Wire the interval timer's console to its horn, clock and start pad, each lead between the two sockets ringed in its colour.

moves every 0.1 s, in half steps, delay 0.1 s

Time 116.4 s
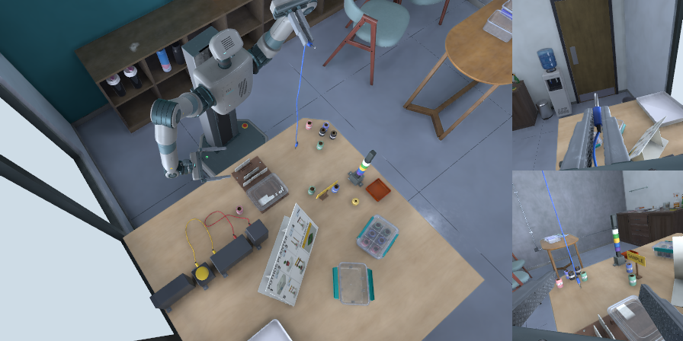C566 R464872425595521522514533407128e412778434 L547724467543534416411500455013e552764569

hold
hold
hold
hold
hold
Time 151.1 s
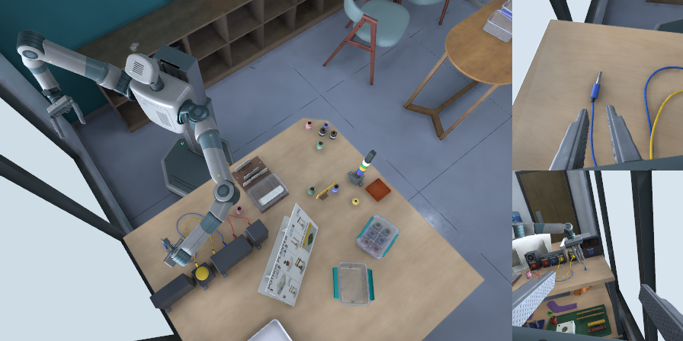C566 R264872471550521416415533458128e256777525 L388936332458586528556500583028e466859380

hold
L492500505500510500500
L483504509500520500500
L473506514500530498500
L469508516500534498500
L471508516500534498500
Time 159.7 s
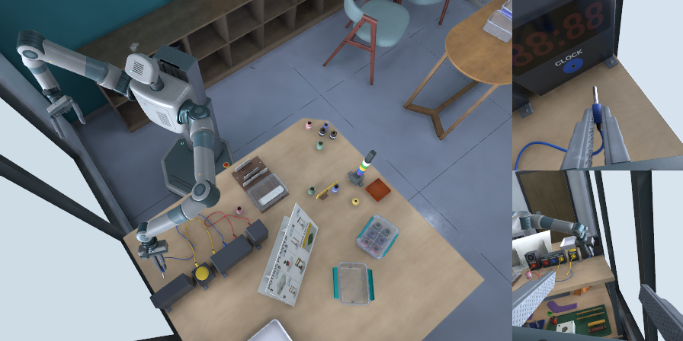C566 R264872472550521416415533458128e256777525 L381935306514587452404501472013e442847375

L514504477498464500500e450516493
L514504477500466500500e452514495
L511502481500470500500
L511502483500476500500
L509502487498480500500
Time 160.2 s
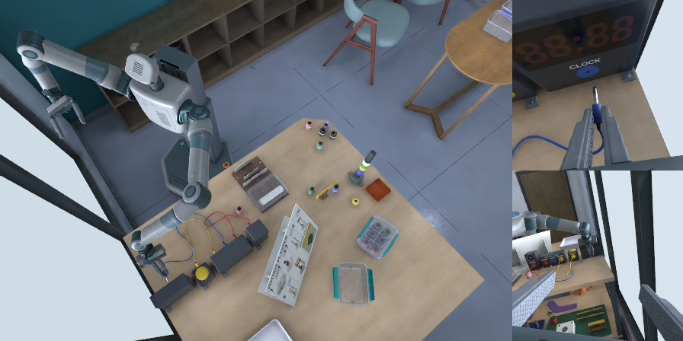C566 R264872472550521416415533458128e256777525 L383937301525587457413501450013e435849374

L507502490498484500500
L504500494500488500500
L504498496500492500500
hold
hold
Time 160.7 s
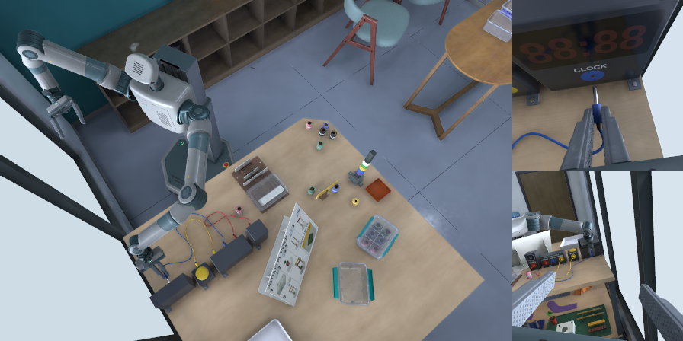C566 R264872472550521416415533458128e256777525 L385937299530586460419501441013e430851374

hold
L509500493502500502500
L515502483502498504500
L517502479
L517502481
L515500481
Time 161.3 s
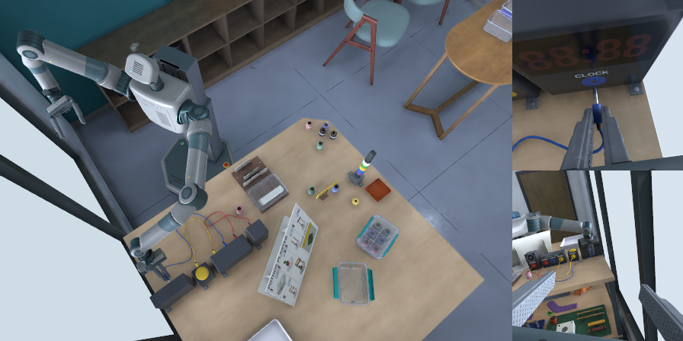C566 R264872472550521416415533458128e256777525 L386938296529587461420500440013e430852374

L517498479
L520498477
L522496475
L524496472
L526498468
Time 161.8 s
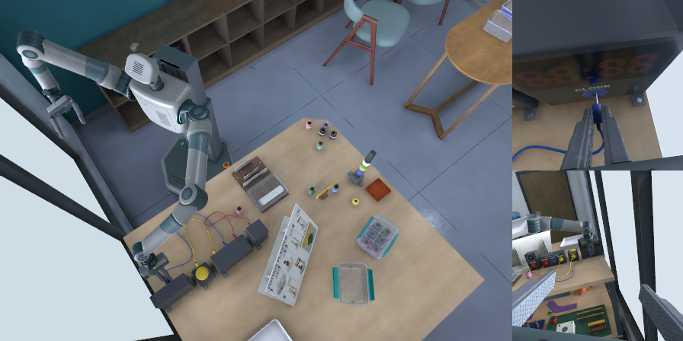C566 R264872472550521416415533458128e256777525 L390938291529588462420500440013e430854373

L529498464
L533498458
L533498458
L524498468
L515498483
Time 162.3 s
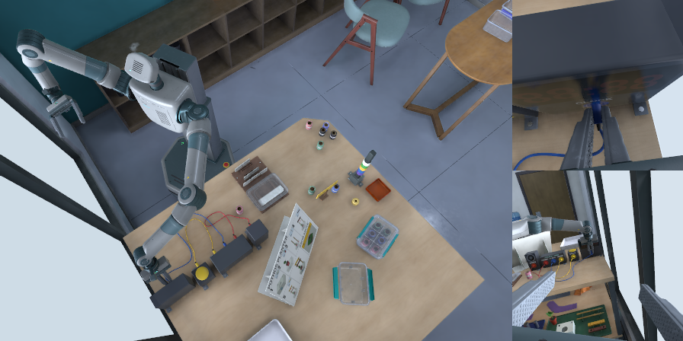C566 R263872472550521416415533458128e256777525 L392938288528589464420501440013e429856373

L509498493
L504498498
L500498504
L502498504
L502498504
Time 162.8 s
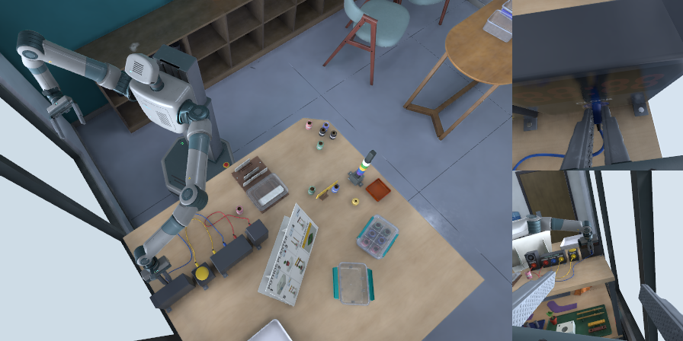C566 R264873471550521416416533458128e256777524 L392938288528588462420500440013e430855373

hold
hold
hold
L502498504500498500515
hold
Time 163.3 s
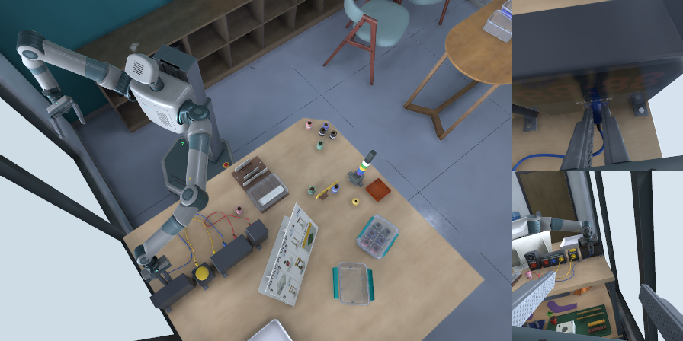C566 R264872471550521416415533458128e256777525 L392938289528587461420499440013e431854373

hold
hold
L500492504
L495472508
L491444515
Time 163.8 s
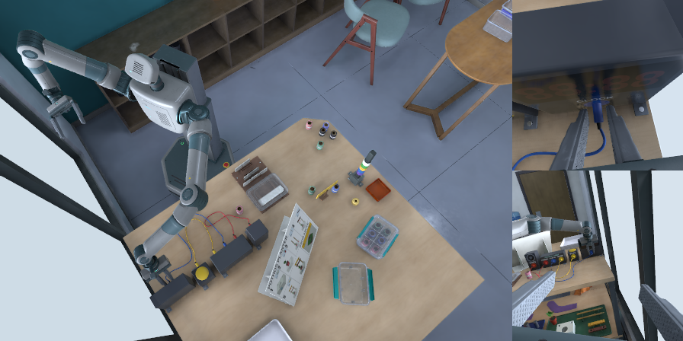C566 R264872472550521416415533458128e256777525 L392938289529588461420499440028e431854373

L482418527
L477402537
L471396544e495436508
L467398548
L467404548
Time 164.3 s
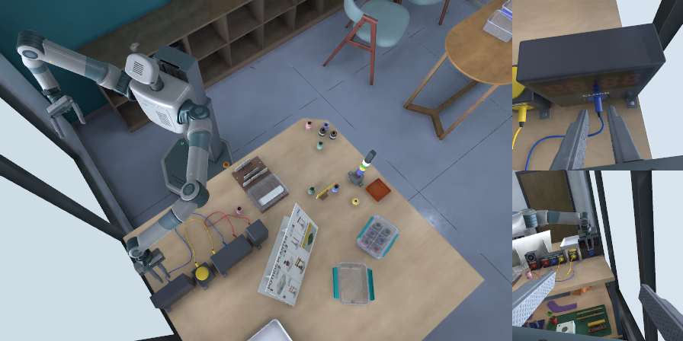C566 R264872472550521416415533458128e256777525 L387920295529587461420499440028e433844375

L469412544
L475422538
L478432533
L482444527
L486456523
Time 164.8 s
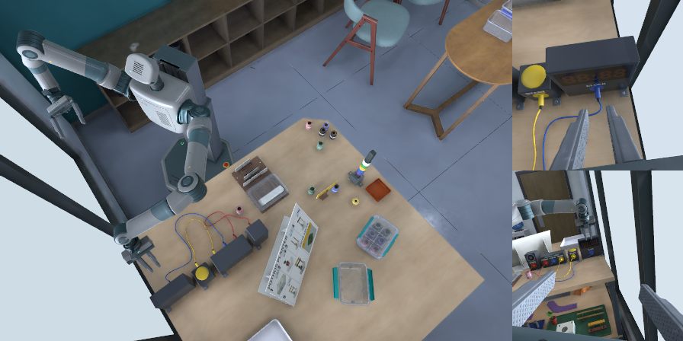C566 R264872472550521416415533458128e256777525 L380901304529587461420499440028e432832377

L493474514
hold
L502496502
hold
hold
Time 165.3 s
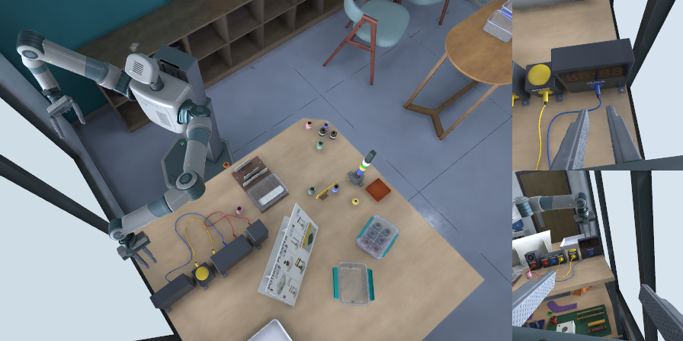C566 R264872472550521416415533458128e256777525 L378895307529587461420499440028e431829378

hold
hold
hold
hold
hold
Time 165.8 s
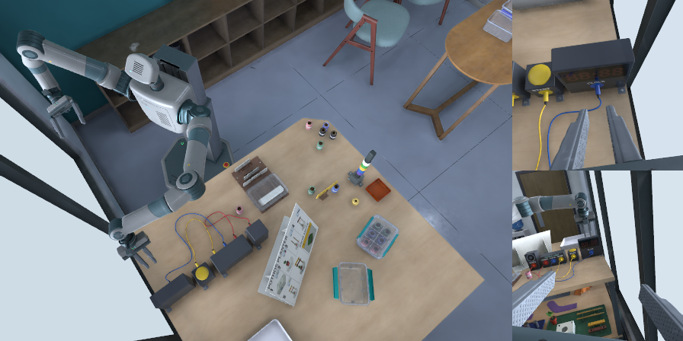C566 R264872472550521416415533458128e256777525 L378895307529588461420499440028e431829378

hold
hold
hold
hold
hold
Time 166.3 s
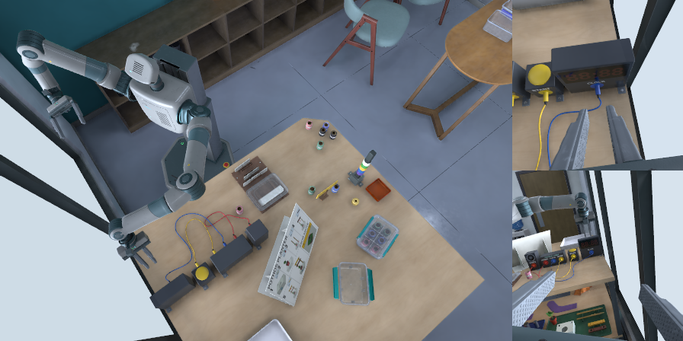C566 R264872472550521416415533458128e256777525 L378895307529588461420499440028e431829378

done
